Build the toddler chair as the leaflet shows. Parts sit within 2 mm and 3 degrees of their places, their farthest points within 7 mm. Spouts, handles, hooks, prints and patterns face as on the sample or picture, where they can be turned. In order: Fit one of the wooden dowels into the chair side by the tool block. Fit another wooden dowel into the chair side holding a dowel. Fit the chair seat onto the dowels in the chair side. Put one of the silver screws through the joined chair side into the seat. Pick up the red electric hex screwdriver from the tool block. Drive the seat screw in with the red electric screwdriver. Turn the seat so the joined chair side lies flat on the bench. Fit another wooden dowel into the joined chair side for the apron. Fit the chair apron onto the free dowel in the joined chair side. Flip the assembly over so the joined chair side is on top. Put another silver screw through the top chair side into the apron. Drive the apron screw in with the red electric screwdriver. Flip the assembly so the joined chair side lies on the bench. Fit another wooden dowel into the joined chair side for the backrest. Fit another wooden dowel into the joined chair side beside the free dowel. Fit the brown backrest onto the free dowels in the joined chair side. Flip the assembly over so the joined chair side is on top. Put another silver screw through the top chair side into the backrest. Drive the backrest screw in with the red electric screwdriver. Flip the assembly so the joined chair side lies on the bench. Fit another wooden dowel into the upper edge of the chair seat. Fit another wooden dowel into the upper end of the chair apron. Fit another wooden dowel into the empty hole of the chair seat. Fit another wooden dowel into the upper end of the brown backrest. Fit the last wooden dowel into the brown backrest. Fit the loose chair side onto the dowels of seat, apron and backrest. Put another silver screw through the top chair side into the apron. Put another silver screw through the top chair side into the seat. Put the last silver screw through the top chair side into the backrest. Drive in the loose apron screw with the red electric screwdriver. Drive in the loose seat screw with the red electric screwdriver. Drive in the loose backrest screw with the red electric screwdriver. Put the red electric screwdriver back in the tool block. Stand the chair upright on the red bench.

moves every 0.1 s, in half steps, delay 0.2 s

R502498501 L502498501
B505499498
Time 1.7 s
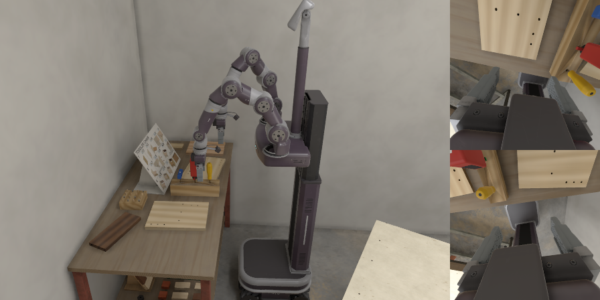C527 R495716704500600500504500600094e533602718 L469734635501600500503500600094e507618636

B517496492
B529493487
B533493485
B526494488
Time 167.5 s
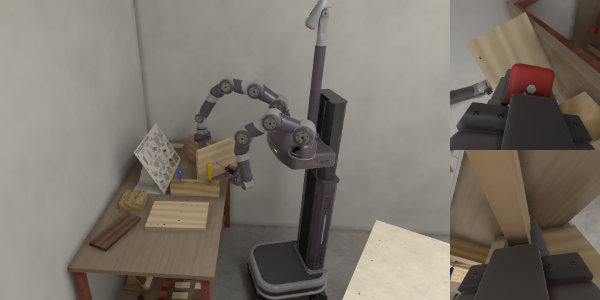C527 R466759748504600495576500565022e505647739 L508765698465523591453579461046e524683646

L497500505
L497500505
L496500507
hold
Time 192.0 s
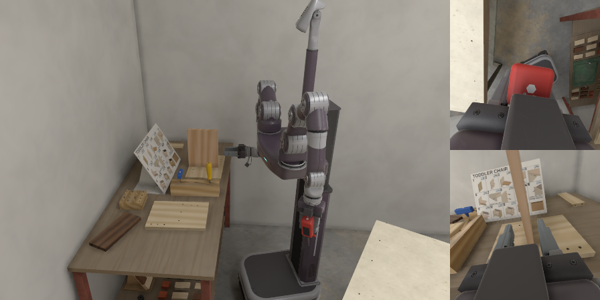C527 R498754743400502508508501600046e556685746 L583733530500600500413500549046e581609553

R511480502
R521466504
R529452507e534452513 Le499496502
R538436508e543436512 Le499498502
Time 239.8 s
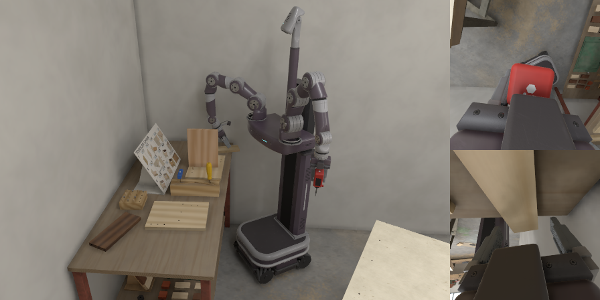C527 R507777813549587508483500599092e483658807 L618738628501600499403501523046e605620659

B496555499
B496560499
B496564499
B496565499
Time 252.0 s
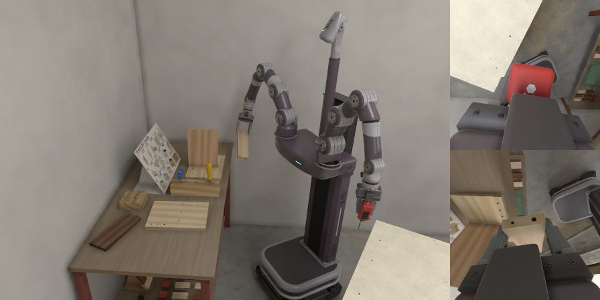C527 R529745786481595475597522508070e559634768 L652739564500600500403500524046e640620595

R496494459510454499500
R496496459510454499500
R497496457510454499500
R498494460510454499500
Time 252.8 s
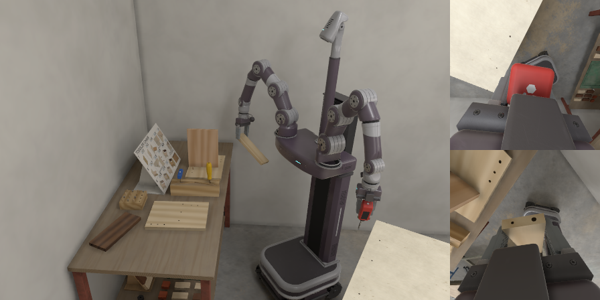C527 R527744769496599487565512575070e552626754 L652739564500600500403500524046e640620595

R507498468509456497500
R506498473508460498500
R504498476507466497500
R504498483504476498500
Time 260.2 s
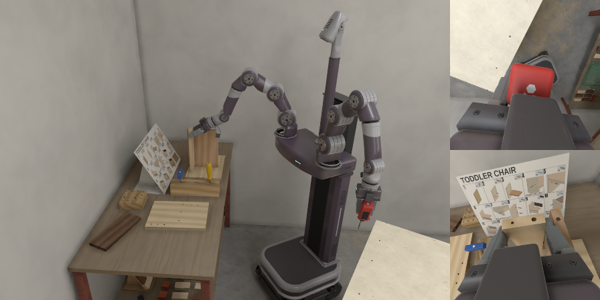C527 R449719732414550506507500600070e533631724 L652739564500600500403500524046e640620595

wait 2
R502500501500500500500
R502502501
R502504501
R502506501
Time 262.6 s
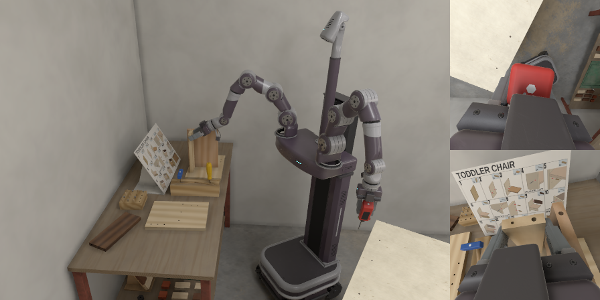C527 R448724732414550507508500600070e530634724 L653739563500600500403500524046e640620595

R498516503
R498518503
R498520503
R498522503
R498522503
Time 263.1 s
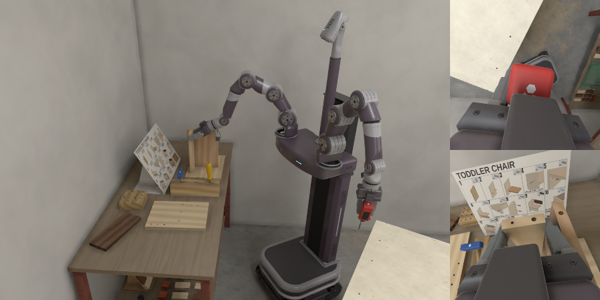C527 R448724732414550507508500600070e530635724 L653739563500600500403500524046e640620595

R498522503
hold
hold
R498522503
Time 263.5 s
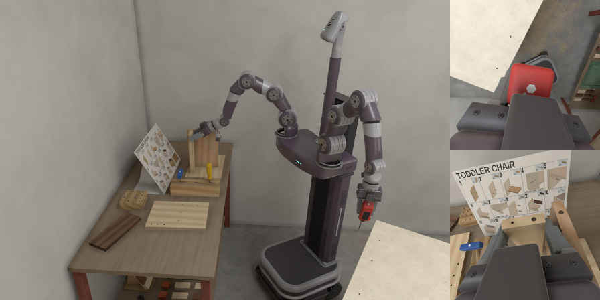C527 R448725732413549506508500600070e529635725 L653739563500600500403500524046e640620595

hold
R499524502
hold
R498524503
R498524503
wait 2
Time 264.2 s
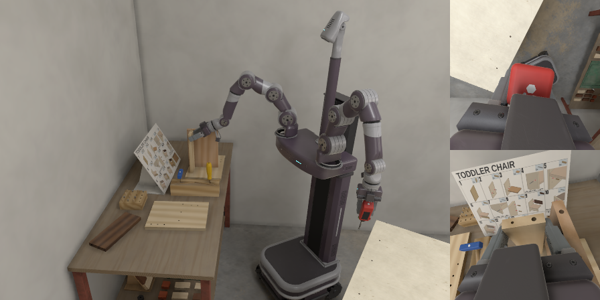C527 R448725732413549507508500600070e529636725 L653739563500600500403500524046e640620595

R499520502
R499516502
R499510502499500497500
R502504501500500500500
R502500501
R499498502
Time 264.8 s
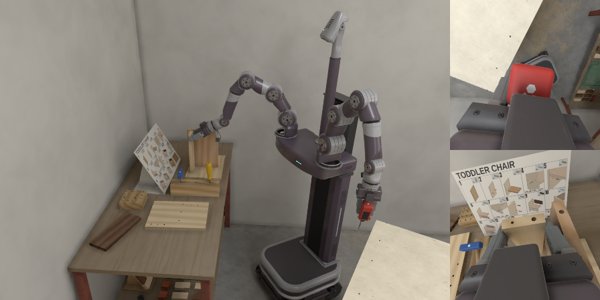C527 R448725732413549507508500600070e529635724 L653739564500600500403500524046e640620595

R500496500
R502496501
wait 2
R500498500500500500510
R502498501500500500506
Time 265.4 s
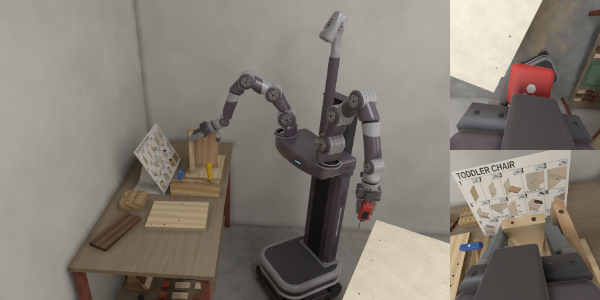C527 R448725732413549507508500600070e530635724 L652739564500600500403500524046e640620595

hold
R502500501
hold
hold
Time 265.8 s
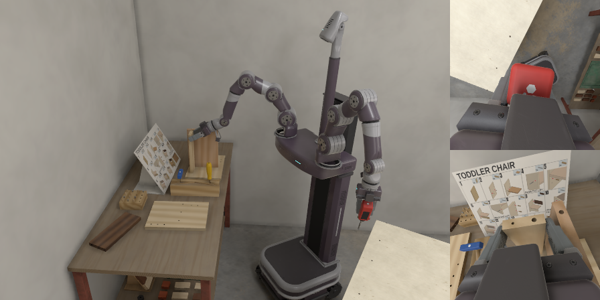C527 R448725732413549507508500600076e530635724 L652739564500600500403500524046e640620595

hold
hold
hold
R502502501
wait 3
R506494502
R513484502
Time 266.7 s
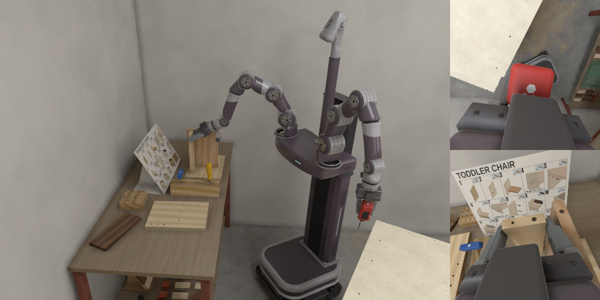C527 R448725732413549507508500600076e529635724 L652739564500600500403500524046e640620595

R523470501
R531460501501500498500
R527446506501502491500
R518442512501504484500
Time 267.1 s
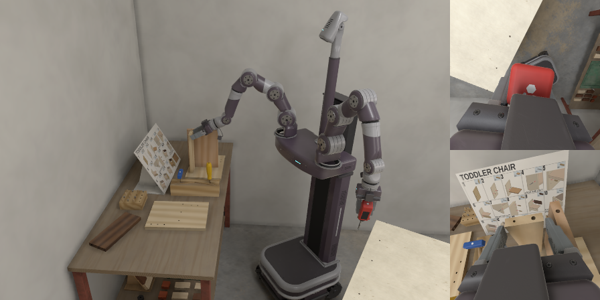C527 R452721732413549507508500600076e532632724 L652739564500600500403500524046e640620595

R509462511501502488500
Re503484499 Le498500503
hold
R497500501500500500460
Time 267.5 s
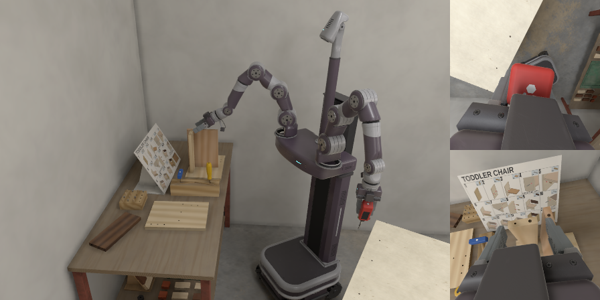C527 R456711733417555508509499600076e542623723 L652739563500600500403500524046e640620595

R493488507500502486460
R484466516499502466460
R485464523499506461464
R490482515500504471500
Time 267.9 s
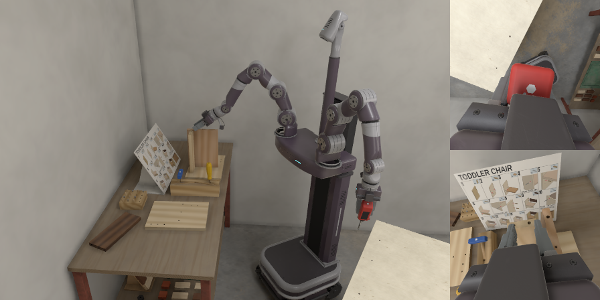C527 R454710734422562509509498600021e542621723 L652739564500600500403500524046e640620595

R491498496496498481500
R494504498494498484500
R495504504496498485500
R496502507497500483500
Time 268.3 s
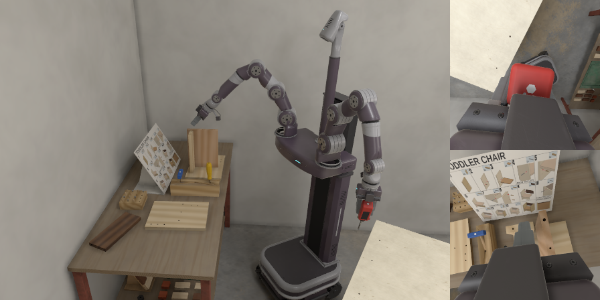C527 R451707736437577509510497599000e542619723 L652739564500600500403500524046e640620595

R494502506499500483500
R493512503498498482500
R493528500494498477500
R496538499494498479500
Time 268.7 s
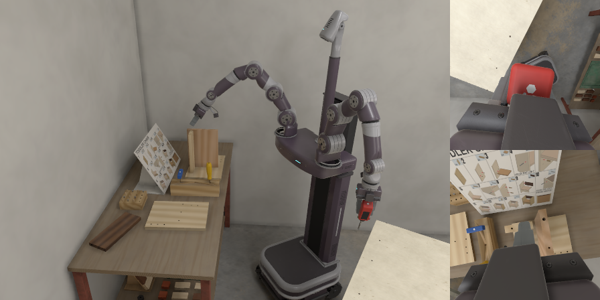C527 R450707737445584507510498600000e539622724 L652739564500600500403500524046e640620595

R497536501498500489500
R499528502
R500518500500500500500
R500514500
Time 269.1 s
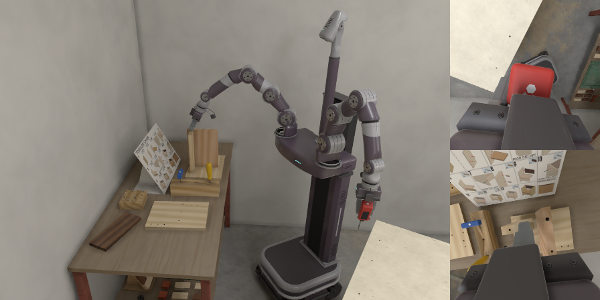C527 R449715736458591504509500600000e532627725 L652739564500600500403500524046e640620595

R500512500
R502514501
R501516503
R499518502
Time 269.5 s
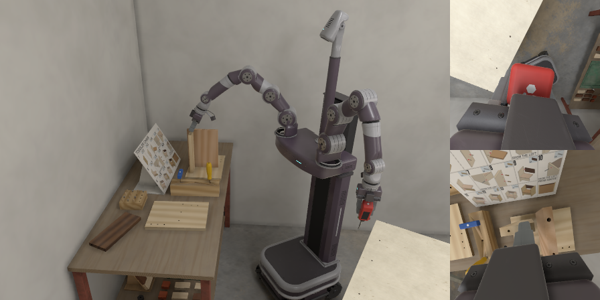C527 R449717736457590504508500600000e531629725 L653739563500600500403500524046e640620595

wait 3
R499520502
R499522502
R499526502
R499528502
R498532503
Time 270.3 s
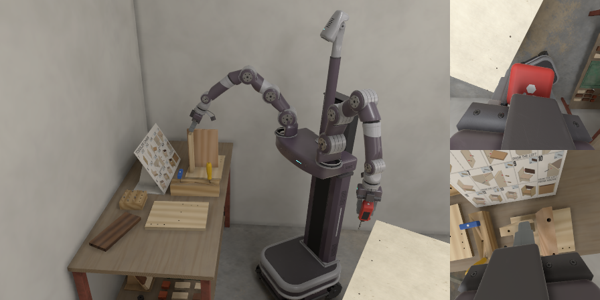C527 R449717736456590504508500600000e531629725 L653739563500600500403500524046e640620595

hold
R497530501
R497530501
hold
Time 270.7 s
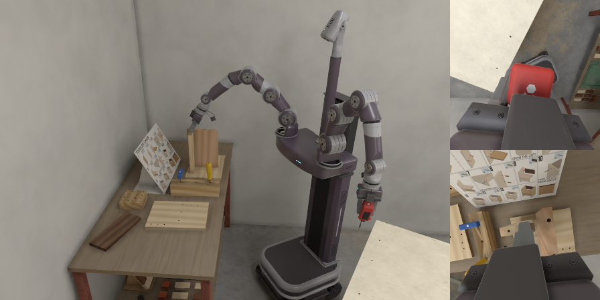C527 R448717736456590504508500600000e530629726 L653739563500600500403500524046e640620595

hold
R499524502
R499516502
R499500502
R502484501
R502468501
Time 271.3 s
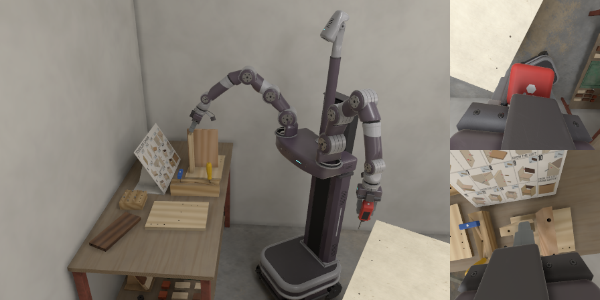C527 R449718736457590504508500600000e530629726 L653739564500600500403500524046e640620595

R504466501
R506484502
R503504502
R499518502
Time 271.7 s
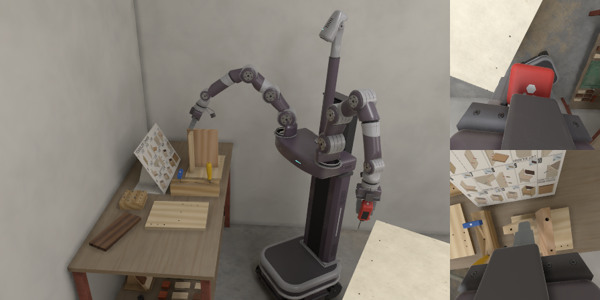C527 R449713736458591504508500600000e533627725 L652739564500600500403500524046e640620595

R499524502
R500522500
R500518500
R502514501
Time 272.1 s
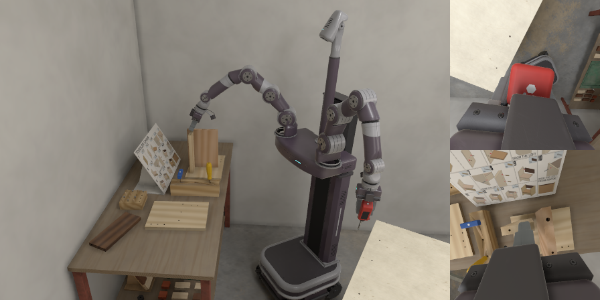C527 R449716736458591504508500600000e532628725 L652739564500600500403500524046e640620595

R502512501
R501514503
R499516502
hold
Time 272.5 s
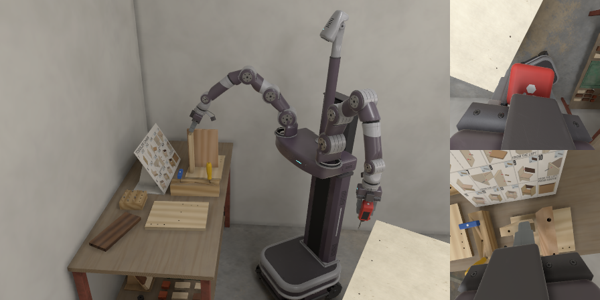C527 R449717736457590504508500600000e531629725 L653739563500600500403500524046e640620595

hold
R501518503
R501520503
R499522502
R499526502
R499528502
R499532502
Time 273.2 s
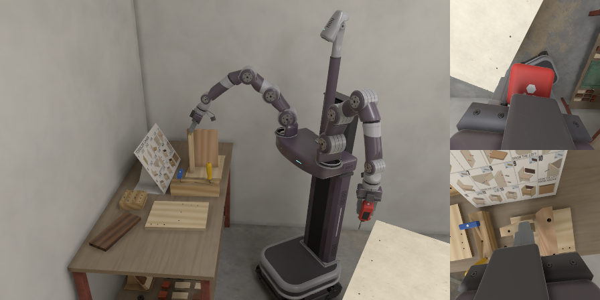C527 R448717736456590504508500600000e531629725 L653739563500600500403500524046e640620595

hold
R498532503
hold
R499532502
hold
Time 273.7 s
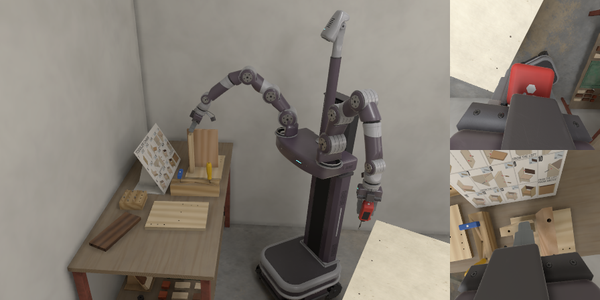C527 R448718736456590504508500600000e530629726 L653739563500600500403500524046e640620595

hold
R499526502
R499518502
R499502502
R502482501
R502462501
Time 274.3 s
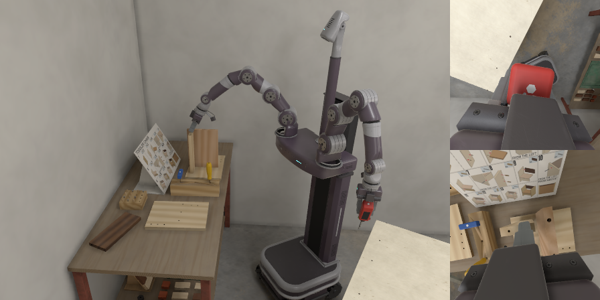C527 R449718736457590504508500600000e530629726 L653739564500600500403500524046e640620595

R506454502
R506462502
R502474501
R500490500
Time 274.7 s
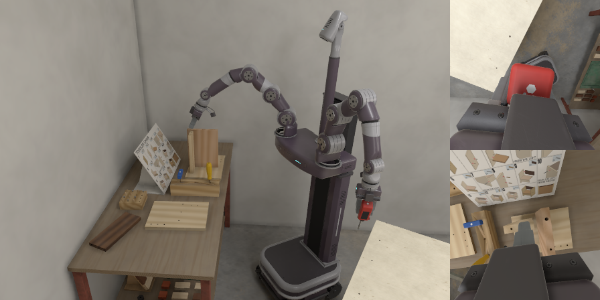C527 R449712736458591504508500600000e533626725 L652738564500600500403500524046e640620595

hold
hold
hold
B501501499
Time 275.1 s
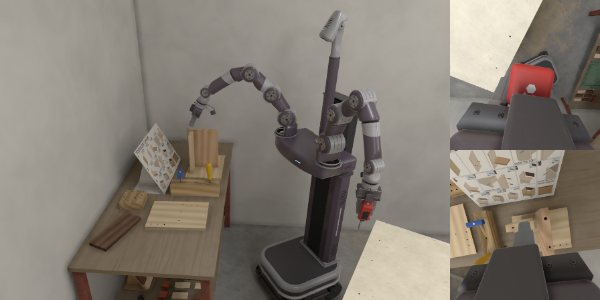C527 R449709736458590504508500600000e534625725 L652739564500600500403500524046e640620595

B506506490
B516516474
B527527458
B535534447
B538536442
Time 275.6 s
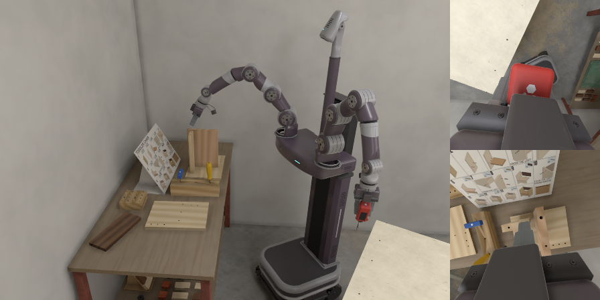C527 R450708740457590505512500599000e534625724 L647738560500600499404500528046e636620590

B536535444
B530529453
R505500511 B521520468
B509509485
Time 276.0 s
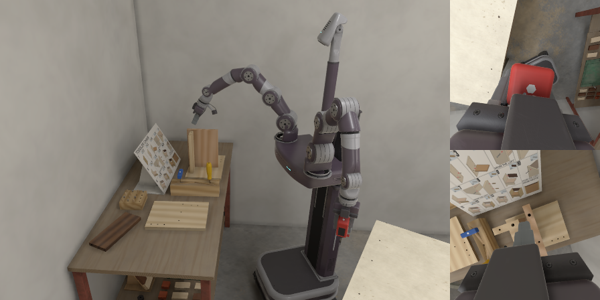C527 R453708745459590513528499596000e534625717 L617739534500600501410500544046e612620569

B505508489
B509518477
B517531460
B524541448
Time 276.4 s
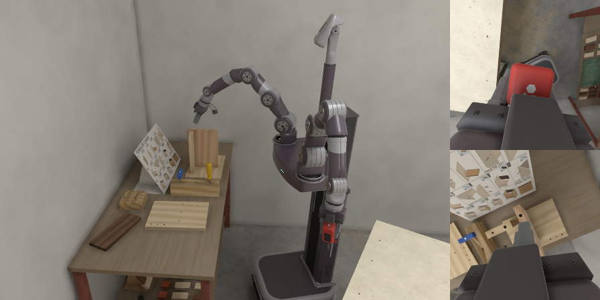C527 R455709749460591515535500594000e535625715 L604738528500600500413500550046e601620561

B527545443
B526544444
B522537452
B515526466
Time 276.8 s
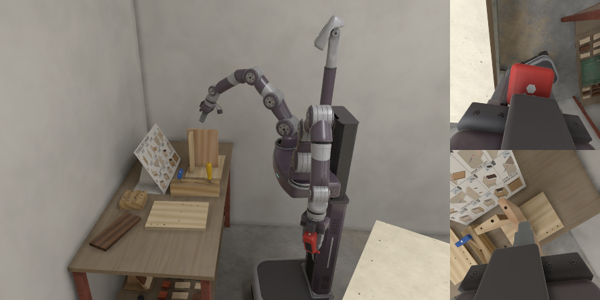C527 R464708752462590520546500589000e538625707 L584739514500600500420500560046e581620545

B507513483
B503509489
B504518479
B509533461
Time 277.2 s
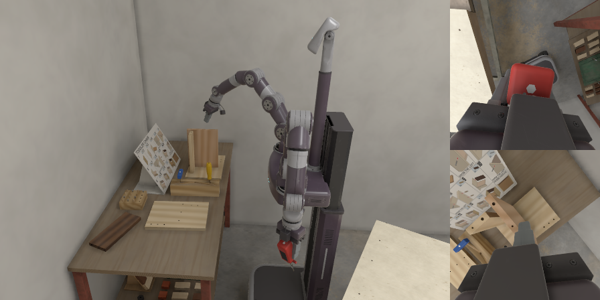C527 R471709753465591525557500582000e539625701 L559739502501600500428500570046e565620536

B513545448
B515551443
B514550444
B511542452
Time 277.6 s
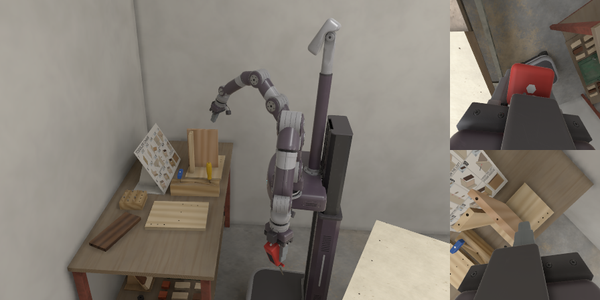C527 R481709755467591527564501577000e544625693 L547738497500600499435500576046e552620526

B508529466
B504514483
hold
hold
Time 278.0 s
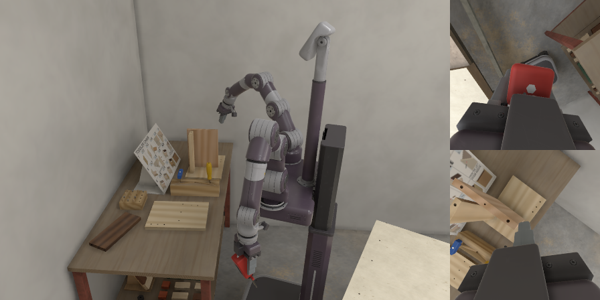C527 R494708749473590533576499565000e547625682 L517739483501600500448500585046e531620515

hold
hold
hold
hold
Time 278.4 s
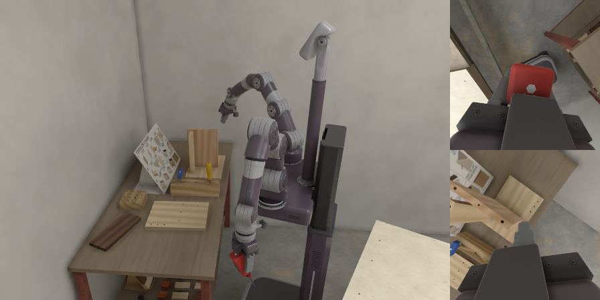C527 R496709751473591532577500564000e548625682 L517738485500600500449500586046e530620515

hold
hold
R512500493
R520500484503498499500
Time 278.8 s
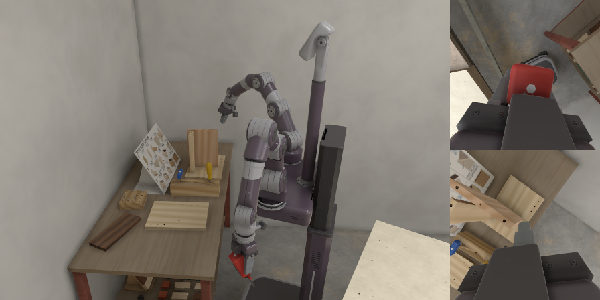C527 R495709750473590533576500564000e548625681 L517739484500600500449500586046e530620515

R532500481508492498500
R541502482513484494500
R547502490524474489500
R548502503532466488540
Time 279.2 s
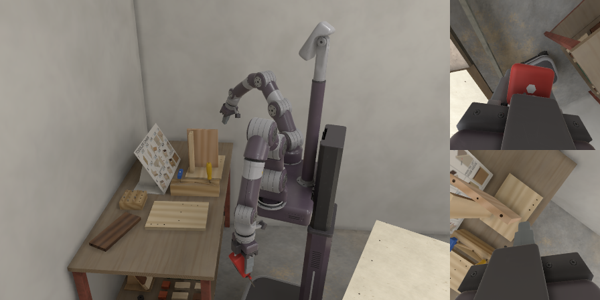C527 R499709747472590535575497566000e550622679 L517739484500600500449500586046e530620515

R548500522541466489540
R545496537543474493540
R534490539534486499515
R527490535527494503500
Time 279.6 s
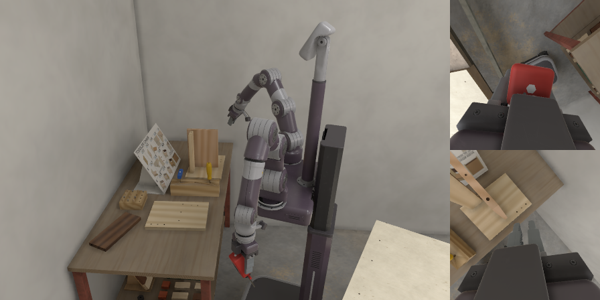C527 R509709748470582549557475578030e556619675 L517739484500600500449500586046e530620515

R525492531522500503500
R523492530522502503500
R521492530522500503500
R522488539529496503500
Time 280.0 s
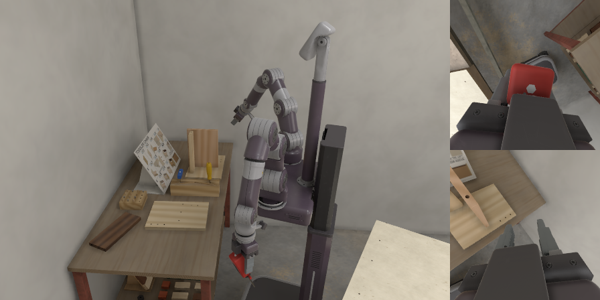C527 R515708755465569563552458574045e559619676 L517739484500600500449500586046e530620515

R524482550543492500500
R521480545547484490500
R508484527546474478500
R498486511546466471500
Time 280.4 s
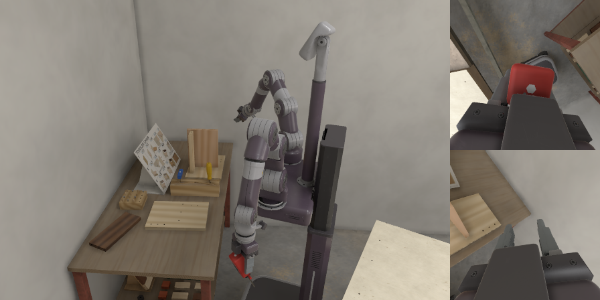C527 R520705764462552577550441564045e560622680 L517739484500600500449500586046e530620515

R490488501544464467500
R484492494542462466500
R482494491542462466500
R481496485543464464500
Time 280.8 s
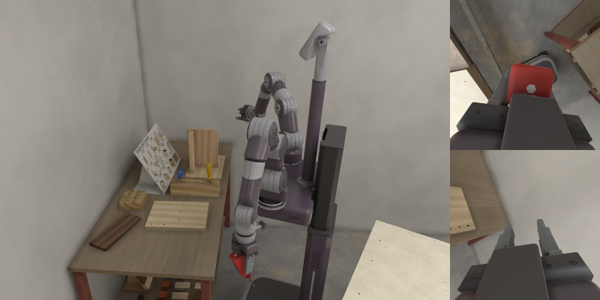C527 R520702767452533581521415548045e562626684 L517739484500600500449500586046e530620515

R479496481545464465500
R479496477544464467500
R480498472544464469500
R481500471546464471500
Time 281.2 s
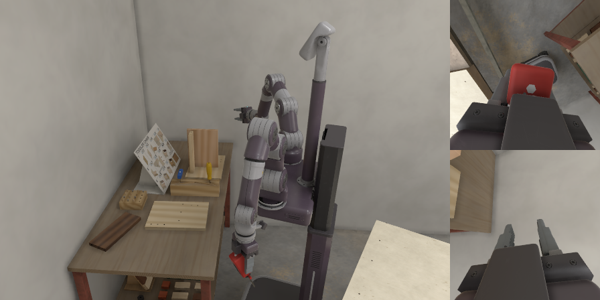C527 R516701764439524576490403522045e563629688 L517739484500600500449500586046e530620515

R482504469549464470500
R481512468549466473500
R479520467550466476500
R478532468552466477500
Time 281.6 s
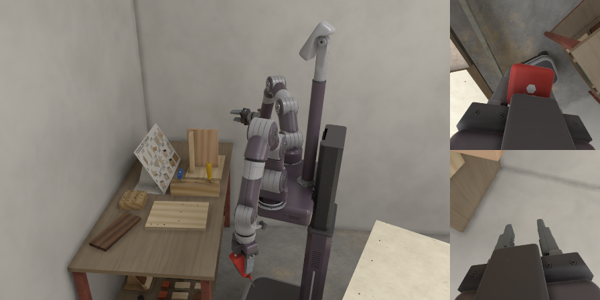C527 R511701757423515562464410476045e565632690 L517739484500600500449500586046e530620515

R477544470555466479500
R477556470555468482500
R479560470555468486500
R482562469555470489500
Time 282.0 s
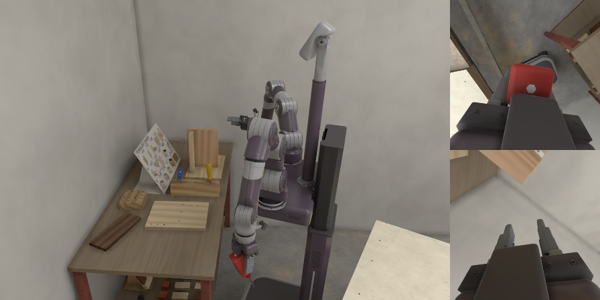C527 R506708750411508545461435435045e565641697 L517739484500600500449500586046e530620515

R485564468557470490500
R484570473552474491500
R483578482542478494500
R481586492531482497500
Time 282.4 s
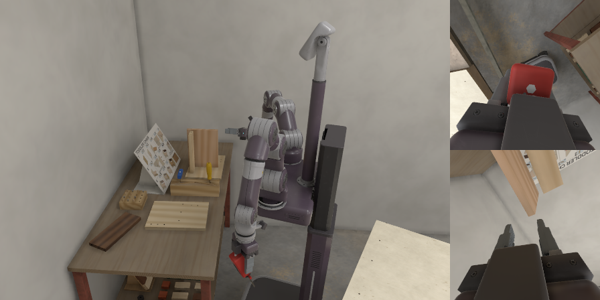C527 R501721743403502525475473407045e564657704 L517739484500600500449500586046e530620515

R481594504518488498500
R481590511508494498500e502626458 Le500498500
R483580515503496499500e503616456 Le498498499
R487562508
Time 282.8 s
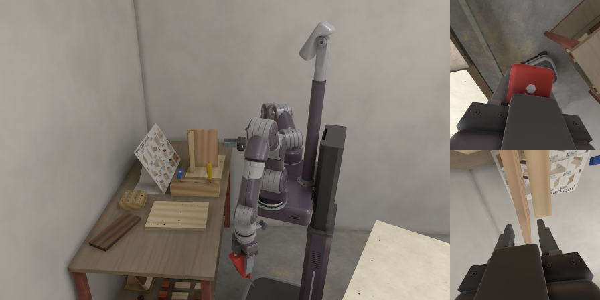C527 R497741741401500511489498401045e562678709 L517739484500600500449500586046e530620515

R493540507
R496520507
hold
hold
